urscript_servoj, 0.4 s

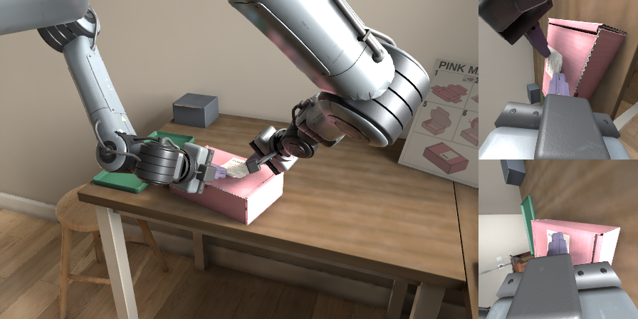R joints 39 30 -74 69 -27 9 102, 528 -46 807, 27 74 -61, 17 -66 -73, 0. L joints 52 2 -138 81 52 -81 -4, 430 -18 815, 87 -1 -50, -50 1 -87, 0. Torso joints 678. Base. Camera -210 -527 1289, 72 51 -48, 57 -82 -1
servoj([0.6834, 0.5293, -1.2829, 1.1976, -0.4636, 0.1512, 1.7748]) # right
rq_move(255) # right
servoj([0.9159, 0.0435, -2.4128, 1.4079, 0.9078, -1.4128, -0.0628]) # left
rq_move(254) # left
set_torso([0.678])
set_base([0.000, 0.000, 0.0000])

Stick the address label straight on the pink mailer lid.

servoj([0.6819, 0.5253, -1.2854, 1.1908, -0.4605, 0.1450, 1.7720]) # right
servoj([0.9175, 0.0436, -2.4132, 1.4100, 0.9085, -1.4142, -0.0633]) # left
rq_move(205) # left
set_base([0.000, 0.000, 0.0002])
